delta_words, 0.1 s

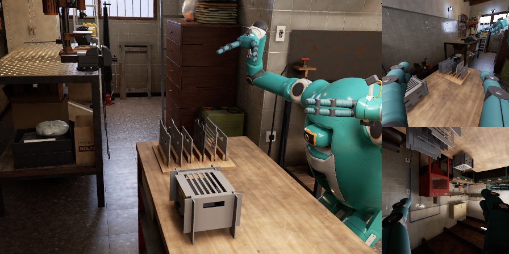R 187 190 1463, -48 36 -80, 87 5 -50, 126, tips 0 -75 146, 12 74 147, -12 74 147. L 354 245 944, -78 9 62, 63 10 77, 126, tips 0 75 145, 12 -74 147, -12 -74 147. Base. Camera 571, 1 32 95, 100 -3 0

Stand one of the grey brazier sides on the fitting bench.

R left 3 down 2 near 1 tipaway 1 ccw 1 tipleft 1t500504500i500496500m500496500 L left 6 down 2 away 4 tipnear 1 cw 1 tipright 1t500496500i500504500m500504500 B500500500
